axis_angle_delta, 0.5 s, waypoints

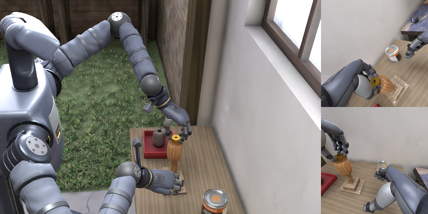R 461 -110 168, 8 57 -82, 99 -13 0, 85, tips 15 -3 125, 21 96 125, 4 96 125, -12 97 122, -28 97 106. L 528 35 231, -1 0 -100, -93 37 1, 24, tips 15 -27 124, 21 -65 125, 4 -66 125, -12 -61 122, -28 -62 110. Base. Camera 294 -1014 1117, 13 81 -57, 99 -13 4

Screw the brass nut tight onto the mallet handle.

right position: 0.0 0.0 0.0; gripper: 8.5; thumb: 0.0 -0.1 0.0; index: 0.0 0.1 0.0; middle: 0.0 0.0 0.0; ring: 0.0 0.0 0.0; little: 0.0 0.1 0.0
left position: 0.1 0.1 0.0; rotation: -0.01 -0.01 -1.00 40.6; gripper: 0.9; thumb: 0.0 -1.2 -0.3; index: 0.0 0.6 -0.2; middle: 0.0 0.5 -0.2; ring: 0.0 0.0 0.0; little: 0.0 0.0 0.0
base: 0.0 0.0 0.0
